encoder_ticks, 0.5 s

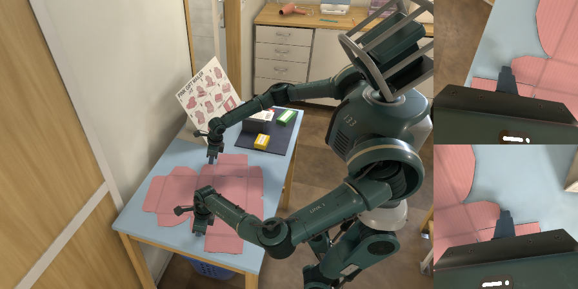R joints 67 21 -83 56 66 -67 32, 612 -168 14, 20 1 -98, 9 -100 1, 0. L joints 65 31 -84 70 63 -69 48, 577 212 14, 20 4 -98, 9 -100 -2, 0. Torso joints 454. Base. Camera 318 850 1019, 19 -74 -65, -98 -20 -6
2807,2288,1103,2681,2803,1286,2415,0,2790,2406,1089,2844,2762,1264,2590,0,454,0,0,2048

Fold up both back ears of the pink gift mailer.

2846,2289,1118,2739,2808,1224,2458,0,2828,2400,1112,2887,2780,1206,2612,0,454,0,0,2048
